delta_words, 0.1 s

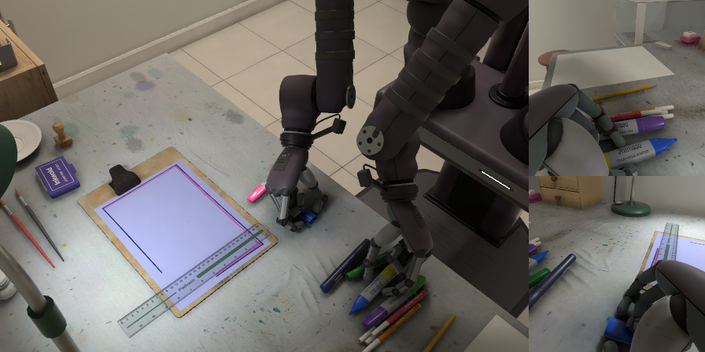R 94 783 596, 38 85 -36, -69 0 -73, 19, tips 15 17 121, 16 67 122, 7 35 80, -9 32 70, -22 32 62. L 204 768 451, -40 83 -40, -70 1 72, 13, tips 16 -21 140, 15 -60 141, 7 -38 65, -10 -37 58, -23 -36 52. Camera 1523, 0 74 68, 100 0 0

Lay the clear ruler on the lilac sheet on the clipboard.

R up 4 close 1t500499500i500501500m500500499r500500500l500500499 L up 4 open 1t500500500i500500500m500500500r500500500l500500500
